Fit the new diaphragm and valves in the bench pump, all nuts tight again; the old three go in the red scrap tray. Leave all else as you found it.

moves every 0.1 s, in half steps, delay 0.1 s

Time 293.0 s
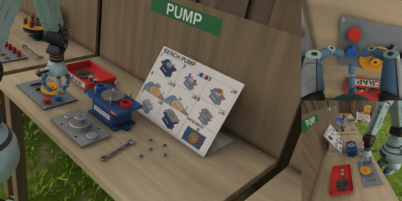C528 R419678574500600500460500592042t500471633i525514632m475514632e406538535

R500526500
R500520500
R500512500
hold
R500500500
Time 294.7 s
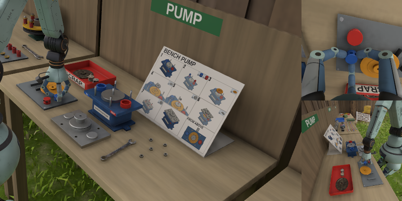C528 R419682574500600500461500592025t500479632i517510632m482510632e407540538

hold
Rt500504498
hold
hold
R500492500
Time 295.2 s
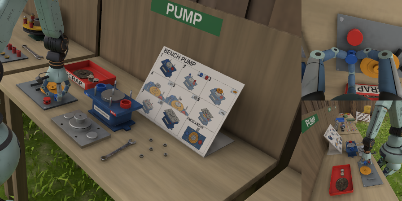C528 R419682574500600500461500592025t500479632i517509632m482510632e407540538

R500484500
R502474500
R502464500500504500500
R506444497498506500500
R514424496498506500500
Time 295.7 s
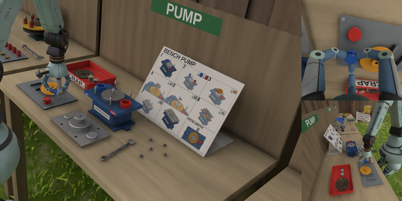C528 R420671574500600500463500593025t500479632i517509632m482510632e404536532

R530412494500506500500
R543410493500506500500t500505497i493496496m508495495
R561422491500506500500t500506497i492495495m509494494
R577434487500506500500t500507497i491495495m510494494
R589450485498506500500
